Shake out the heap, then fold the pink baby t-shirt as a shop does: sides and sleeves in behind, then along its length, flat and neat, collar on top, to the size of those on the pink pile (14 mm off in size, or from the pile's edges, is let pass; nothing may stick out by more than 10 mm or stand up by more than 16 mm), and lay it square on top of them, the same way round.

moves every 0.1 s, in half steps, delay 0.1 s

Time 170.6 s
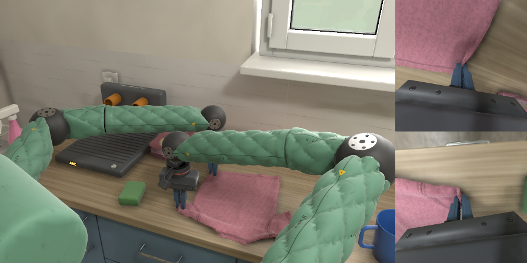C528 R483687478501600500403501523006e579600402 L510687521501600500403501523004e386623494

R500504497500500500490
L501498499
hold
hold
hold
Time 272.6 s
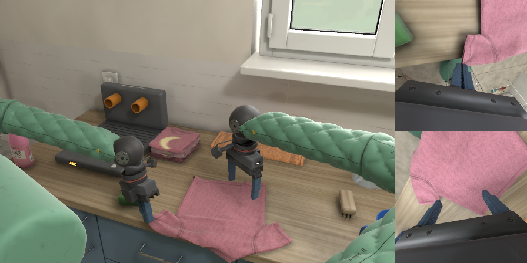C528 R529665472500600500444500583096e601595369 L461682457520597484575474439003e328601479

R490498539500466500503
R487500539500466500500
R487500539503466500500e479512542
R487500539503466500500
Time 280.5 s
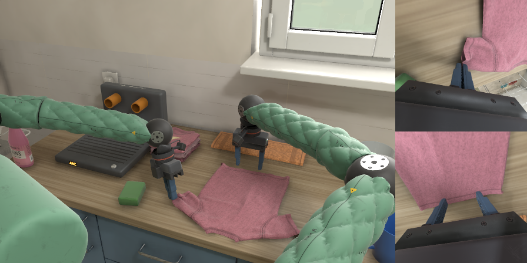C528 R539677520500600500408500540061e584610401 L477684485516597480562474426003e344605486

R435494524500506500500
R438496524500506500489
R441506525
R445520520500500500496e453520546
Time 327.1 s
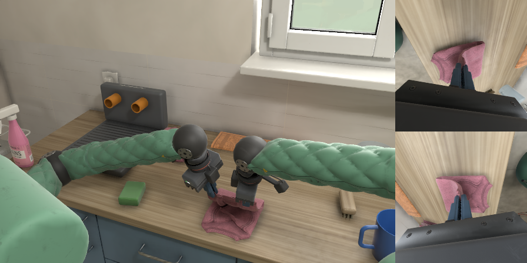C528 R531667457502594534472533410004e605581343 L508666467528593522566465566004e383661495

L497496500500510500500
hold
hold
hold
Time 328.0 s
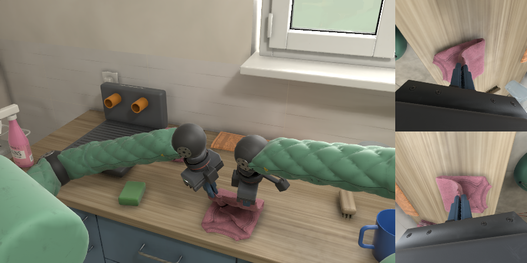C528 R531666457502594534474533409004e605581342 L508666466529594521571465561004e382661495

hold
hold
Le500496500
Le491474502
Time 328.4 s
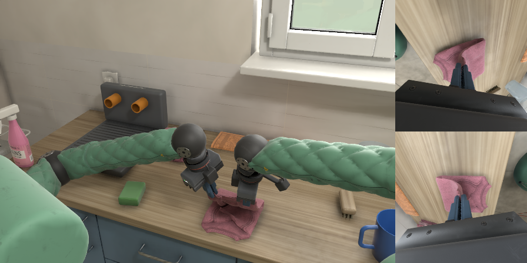C528 R531666456502594534474533409004e605581342 L507666466529594521571465561004e382661495

Le483452505
L496494498500500500500e483438505
Le481434503
Le483434502
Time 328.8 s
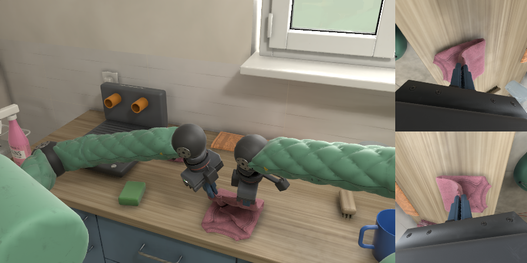C528 R531666456502594534474533409004e605581342 L507666466528594521571465561004e379651496

Re501506510 Le482434501
Le485438498
Le486434497
Le487438495
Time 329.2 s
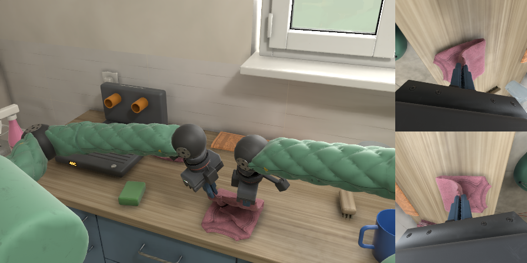C528 R531666456502594534474533409004e605581342 L507666466528594521571465561004e375636496

Le490434493
Le495440491
Le496442490
Le498442489
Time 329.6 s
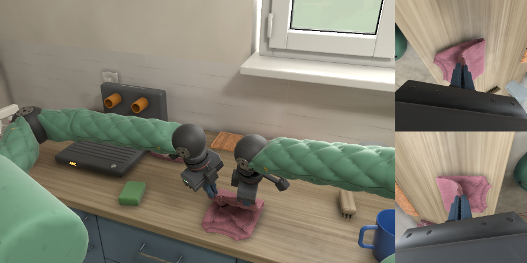C528 R531666456502594534474533409004e605581342 L507666466528594521571465561004e373620494

Le498436486
Le501444486
hold
hold
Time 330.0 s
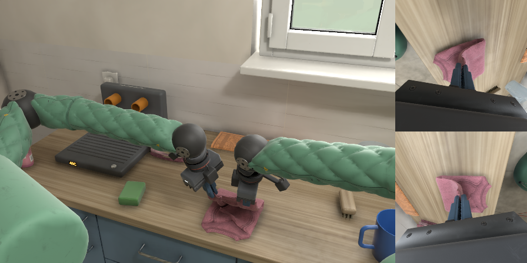C528 R531666456502594534474533409004e605581342 L507666466528594521571465561004e371606491

hold
hold
R495502491 L493502493
R492508483 L492510486
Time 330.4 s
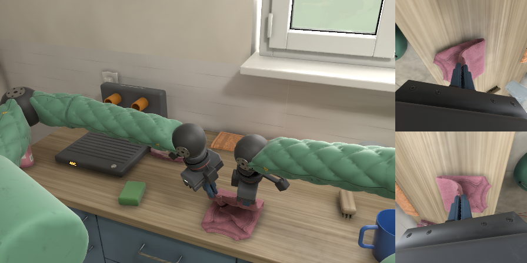C528 R531666456502594534474533409004e605581342 L507666466528594521571465561004e371605491

R491518476501500499500e503506503 L489520480503500500500
R493524474 L490526477504500499500
R490530474501500499500 L487530477
R489534480503500497500e515536511 L488532478501502499500
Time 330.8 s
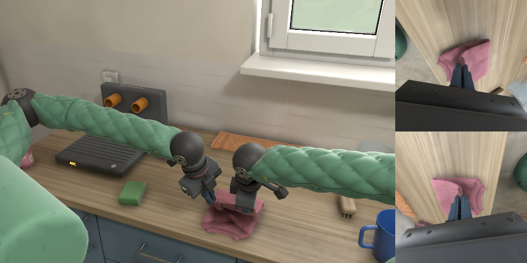C528 R529670452502594534474534409004e606582341 L506671462529593522571464560004e372607491

R489536483e522554515 L489536483501502499500
R493536487e518546516 L492538488501500499500
R495530491e509526516 L495530491
R495522494501500499500e504514513 L495520494
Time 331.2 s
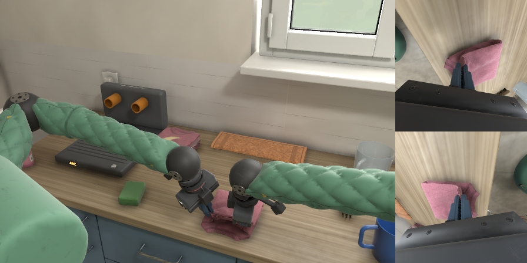C528 R528678449503593535474535410004e610590342 L504679459530593523571463560004e372611492

R496510496e501508510 L494510497
L496502498
hold
hold
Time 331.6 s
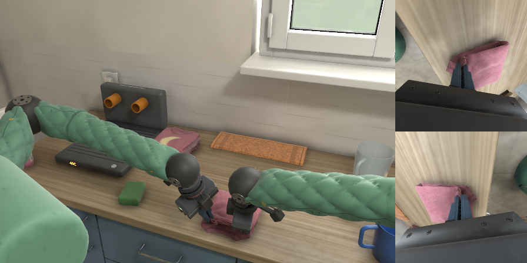C528 R528682448503593536474536410004e610591343 L504682458530593523571462560004e372612492

hold
hold
hold
L497496500
hold
hold
L497498500
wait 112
R497498500500500500510 L496498498503500500510
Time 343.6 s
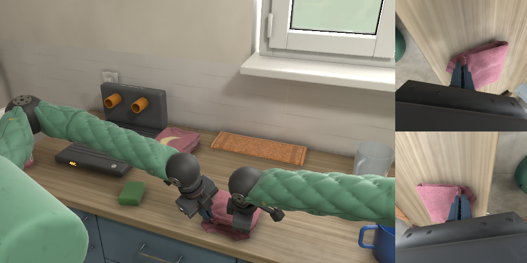C528 R528682448503593536474536410004e610591343 L504682459530593523571462560004e372612492

R497498497500500500504 L496498498503500500504
R497498497500500500503 L497498497500500500500
L497498497500500500497
R496498498 L497498497500500500500
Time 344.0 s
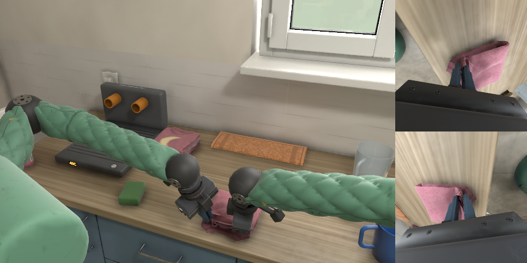C528 R528682448503593536474535410010e610591343 L504682458530593524571462559006e372612492

hold
R497498497500500500505 L497498500500500500505
hold
L497498497
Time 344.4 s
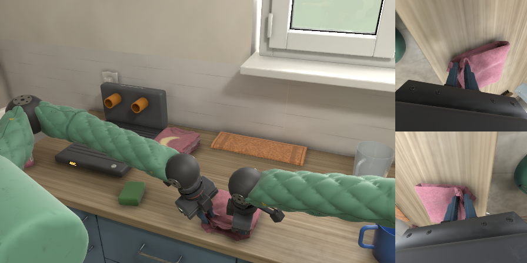C528 R527682447503593536474535410015e610591343 L504682458529593524571462559016e372612492

L497498497
hold
hold
R493498493 L495498491
R491500484 L491500484e501502501
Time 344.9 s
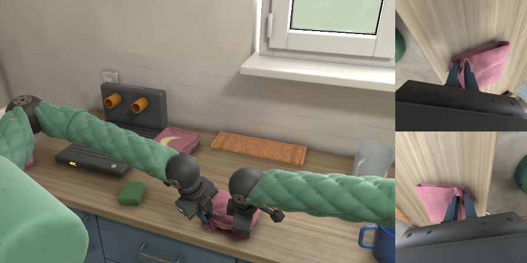C528 R527682447503593536474535410015e610591342 L504682458529593524571462559016e372612492

R487500477 L488500478e501500501
R488498475e510522499 L487498477e501502501
R489490480e513530496 L489490480
R492482486e510526496 L493480487
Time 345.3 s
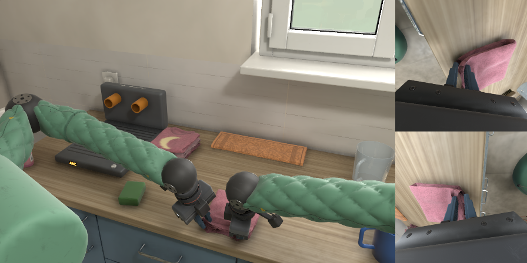C528 R526682443503593536474535410015e611593341 L501683454530593524571462559016e373611492

R493474493 L496472493
R494470497 L496468496497500500500
R497466500497500500500 L496468498496500501500
R497468500496500501503 L497470500496500501503
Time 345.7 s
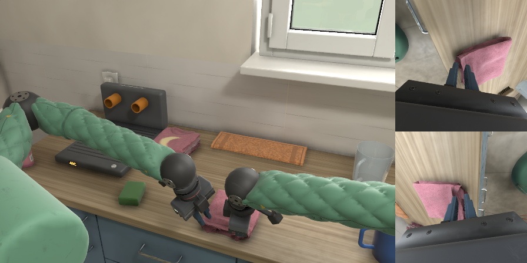C528 R525677442503593536474535410015e612595339 L501677452529593523571463560016e372609492

R499470501 L500470503
R500470503497500503500 L501470504497500500500e500490497
R501470507496500501500 L501470504496500501500
R502470509496500501500 L501468507
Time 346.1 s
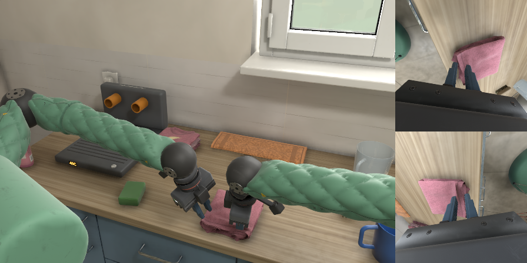C528 R525671442501594533474532409018e612593338 L502671453529594521571465561019e371607491

R501470510 L501470510497500503500
R502470511499500501500e493492507 L502472511497500503500
R502474511499500501500e494492508 L504476510
R502480509497500500500 L502482509497500500500
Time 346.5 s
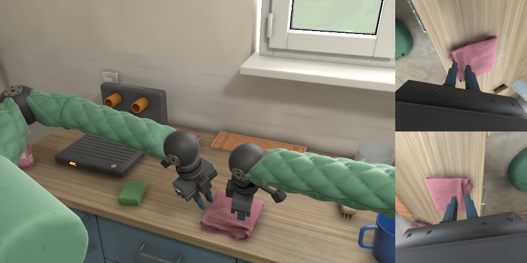C528 R526666445501595531473530408018e611590338 L502666456527595518572468561019e370604490

L501488504
hold
hold
hold
R501496501500492500503 L497496503500498500503
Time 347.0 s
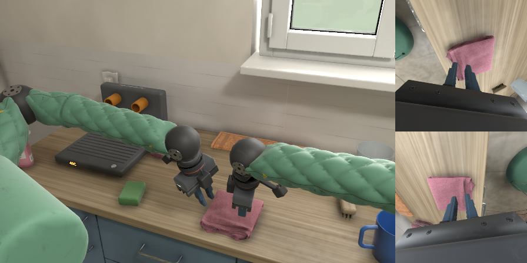C528 R527664446501595530474529408018e610589338 L503664457527595517572468562019e370604490

R507494505501484499500 L498494507
R512492508502474496500 L501494513497498500500
R515492508500468494500 L504492516496496501500
R517492509500466494500 L503492519494496503500
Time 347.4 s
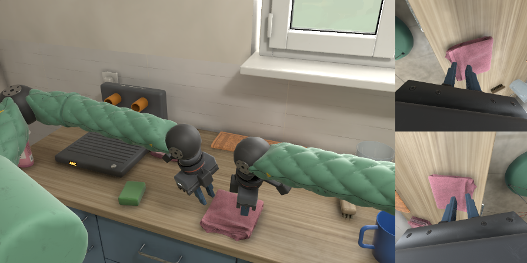C528 R528663447499595531484530406021e611591337 L503664458527595517571469563022e370604490

R517492509502464496500e506516497 L502492517496496501500
R517492509502464496500 L501494518494496500500
R514492509500464494503 L501494516494496500503
R512494510500464494500 L502494517496496501500
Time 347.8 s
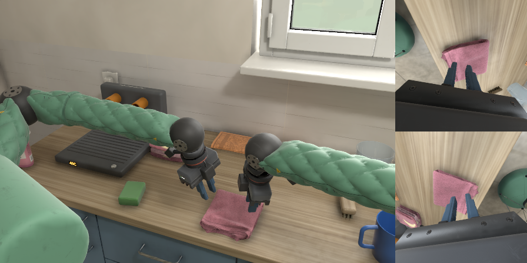C528 R533662449494595530510530405021e613594334 L504663462525596514570472566022e370605490

R512494510502464496504 L503494519496496501504
R514496509502466496500 L504496516496496501500
R514496509500466494500e502510509 L504496516496496501500
R512494510502464493500 L502494517496496501500
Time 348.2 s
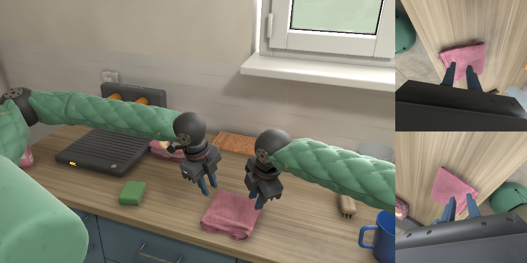C528 R536662451489595528535530411025e615598333 L506662466524597511568475569026e370606491

R509494510502464493503 L501496516496496501500e507504502
R509496510502466496500 L502496514496496501503
R509496510502464496500 L504496516496496501500
R511498512500464494500 L504496516496496501500
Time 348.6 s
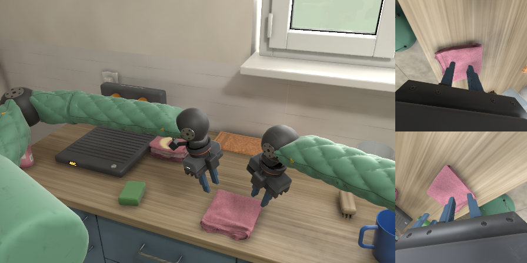C528 R539661454486596526559529424028e615600334 L507662470522597508566479572029e371606491

R509496513500464494500 L504496516494494500500
R507496513500464494500e499506520 L504496516494494500500
R507498510500466494503 L502498514496496501503
R507496510503466494500 L504496513496496501500
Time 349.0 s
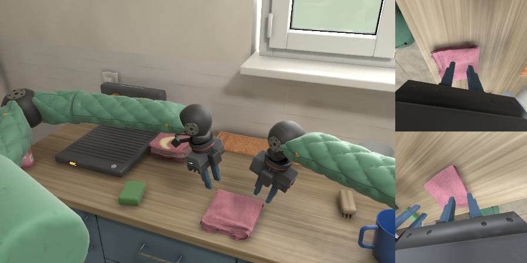C528 R541662457483596522578526443028e615602336 L508662473521598505563482575029e372607491

R505496512502464496500 L504496513496496501500
R504498513502464496500 L505498514496496501500
R502498514503466494500 L505498514496496501500
R502498514506466497500 L504498513494494503500
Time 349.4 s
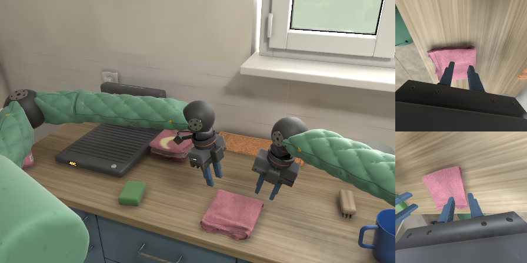C528 R543661459481597518591524465031e615603339 L509662476520598503562485577032e373608491

R502498514506464500503e499512520 L502498511494494503503
R504498513506464500500 L504500513494494503500
R502500514507464499504 L504502513494494503504
R501502516507466499500 L505504512494494503500
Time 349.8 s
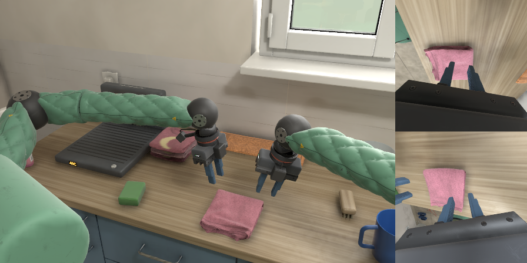C528 R544662462478596517597524491035e615605341 L511662480518598499559490580035e375609492

R501502516507466499500 L505504512494494503500
R499504514507464499500 L504502513494494503500
R498504515507464499500 L504502513494494503500
R498504515506466497503 L504504510494494503500
